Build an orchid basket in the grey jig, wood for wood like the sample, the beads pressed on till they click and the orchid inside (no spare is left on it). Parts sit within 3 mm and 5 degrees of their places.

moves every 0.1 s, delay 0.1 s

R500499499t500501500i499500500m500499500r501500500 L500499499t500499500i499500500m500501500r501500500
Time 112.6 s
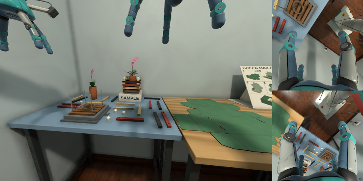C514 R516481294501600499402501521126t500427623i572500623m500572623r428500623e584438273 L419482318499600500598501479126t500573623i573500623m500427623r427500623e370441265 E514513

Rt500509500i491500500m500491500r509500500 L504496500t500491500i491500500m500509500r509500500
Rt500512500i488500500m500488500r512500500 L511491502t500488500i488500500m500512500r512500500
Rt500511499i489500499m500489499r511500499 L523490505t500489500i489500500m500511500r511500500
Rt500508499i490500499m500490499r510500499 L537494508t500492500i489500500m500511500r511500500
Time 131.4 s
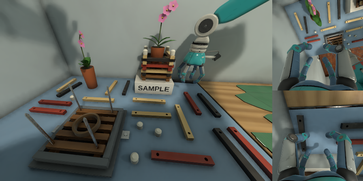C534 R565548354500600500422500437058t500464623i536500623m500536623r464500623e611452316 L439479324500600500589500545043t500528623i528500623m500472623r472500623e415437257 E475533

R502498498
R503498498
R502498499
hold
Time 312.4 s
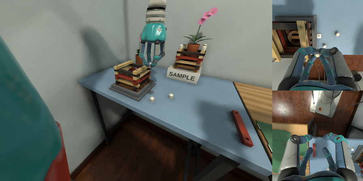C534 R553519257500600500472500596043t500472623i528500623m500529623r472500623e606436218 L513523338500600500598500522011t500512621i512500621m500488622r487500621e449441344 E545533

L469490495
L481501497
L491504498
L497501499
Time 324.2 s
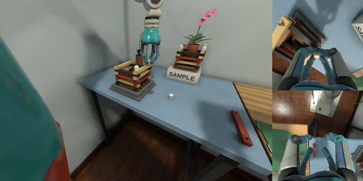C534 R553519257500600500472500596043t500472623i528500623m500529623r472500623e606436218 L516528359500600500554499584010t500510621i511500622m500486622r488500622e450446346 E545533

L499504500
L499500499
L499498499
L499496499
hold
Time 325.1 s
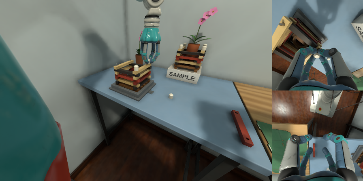C534 R553519257500600500472500596043t500472623i528500623m500529623r472500623e606436218 L515527358500600500554500584010t500509621i511500622m500486622r488500622e449445345 E545533

hold
L500498500t500482488i472500480m500529480r528500480
L500499500t500495497i491500496m500510496r509500496
Lt500501500i501500500m500499500r499500500
Lt500502500i502500500m500498500r499500500
Lt500502499i503500499m500498499r498500499
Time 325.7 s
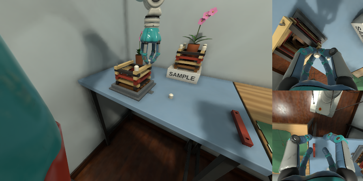C534 R553519257500600500472500596043t500472623i528500623m500529623r472500623e606436218 L516527358500600500554500584014t500511622i513500623m500484623r486500623e449445345 E545533

Lt500504499i504500499m500497499r497500499
Lt500514501i514500500m500487500r486500500
L499498499t500514502i513500501m500487500
L499492499m500492501r490500501
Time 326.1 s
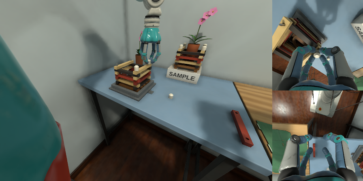C534 R553519257500600500472500596043t500472623i528500623m500529623r472500623e606436218 L516527358500600500554500584025t500518621i518500622m500479622r481500622e449445345 E545533

L496484500500497500500t500505501
L487476505500486500500
L478473510500476500500m500501500
L472479516500470500500i501500500e476488495
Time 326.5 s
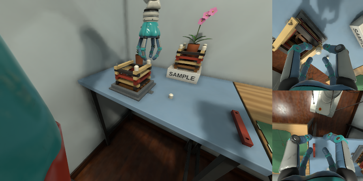C534 R553519257500600500472500596043t500472623i528500623m500529623r472500623e606436218 L513521359500600500546500589044t500528623i528500623m500471623r472500623e446443345 E545533

L471489520500467500500
L474497522500466500500
L476502523499466500500
L478505524500466500500
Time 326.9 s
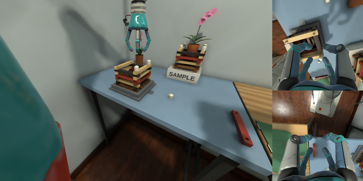C534 R553519257500600500472500596043t500472623i528500623m500529623r472500623e606436218 L501516368500600500498500600044t500528623i529500623m500471623r471500623e436440343 E545533

L480508525500466500500
L482512526500467500500
L484515527500467500500
L485520530500466500500e508509504
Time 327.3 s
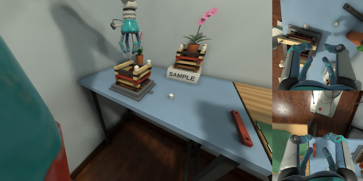C534 R553519257500600500472500596043t500472623i528500623m500529623r472500623e606436218 L492520379500600500449500586044t500528623i529500623m500471623r471500623e433442343 E545533

L487524532500469500500
L490528533501480500500
L492532533501491500500
L495534530
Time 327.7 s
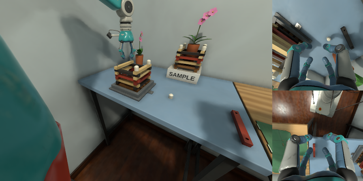C534 R553519257500600500472500596043t500472623i528500623m500529623r472500623e606436218 L486531393500600500417500556044t500528623i529500623m500471623r471500623e438449346 E545533

L497533524
L499525515501500500500
L500516507
L500507502
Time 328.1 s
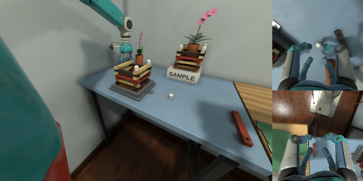C534 R553519257500600500472500596043t500472623i528500623m500529623r472500623e606436218 L484546403500600500416500554044t500528623i529500623m500471623r471500623e447462348 E545533

hold
hold
L499500499t500499500m500501500r501500500
L497508498t500490500i491500500m500510500r509500500
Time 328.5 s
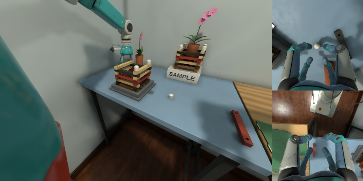C534 R553519257500600500472500596043t500472623i528500623m500529623r472500623e606436218 L484548404500600500416500554044t500528623i529500623m500471623r471500623e448464348 E545533

L495517497t500488500i489500500m500512500r512500500
L496518498t500487500i488500500m500513500r512500500
L498513499t500494500i488500500m500511500r512500500
L500506500t500494500i495500500m500506500r506500500
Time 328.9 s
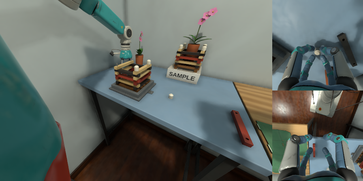C534 R553519257500600500472500596043t500472623i528500623m500529623r472500623e606436218 L483555403500600500416500554019t500515624i518500623m500483624r483500624e448467348 E545533

L500501500i494500499m500505499r505500499
Lt500489494i485500492m500517491r516500491
Lt500480486i472500480m500530478r529500479
Lt500478485i471500478m500531476r530500477
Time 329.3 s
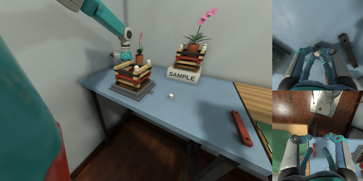C534 R553519257500600500472500596043t500472623i528500623m500529623r472500623e606436218 L483556403500600500416500554013t500513623i513500623m500487624r487500623e449469348 E545533

Lt500480487i473500481m500529479r528500480
Lt500478484i470500477m500532474r531500476
Lt500477483i469500475m500533472r532500474
Lm500534472
Lt500476482i468500473m500535470r533500472
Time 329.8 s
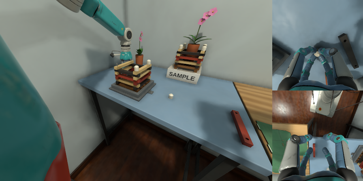C534 R553519257500600500472500596043t500472623i528500623m500529623r472500623e606436218 L483557403500600500416500554011t500512622i512500622m500487623r488500623e449469348 E545533

Lt500474480i466500470m500537467r535500469
L499493499i465500470m500537466r536500468
L500486498
L501472492i465500469
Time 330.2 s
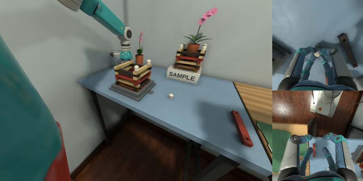C534 R553519257500600500472500596043t500472623i528500623m500529623r472500623e606436218 L483555403500600500416500554011t500512622i512500622m500488623r488500622e448468348 E545533

L503460485r536500467
L505456476
L508456468499500500500
L509459463
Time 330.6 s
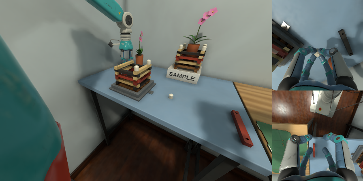C534 R553519257500600500472500596043t500472623i528500623m500529623r472500623e606436218 L485538395500600501416500554011t500512622i512500622m500488623r488500622e442455347 E545533

L510462462e484472491
L510466461e487475491
L510472462e489481492
L508484470e494489495
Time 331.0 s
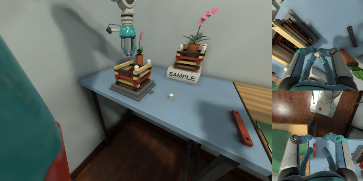C534 R553519257500600500472500596043t500472623i528500623m500529623r472500623e606437218 L491523379500600501416500554011t500512622i512500622m500488623r488500622e434442343 E545533

L505494480
L502499491
hold
L500499499
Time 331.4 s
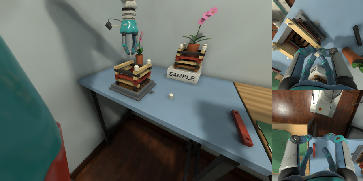C534 R553519257500600500472500596043t500472623i528500623m500529623r472500623e606436218 L493520372500600500416500554011t500512622i512500622m500488623r488500622e432439342 E545533

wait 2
L500501499m500538465r536500468
L500503498
L500503499
L499503500
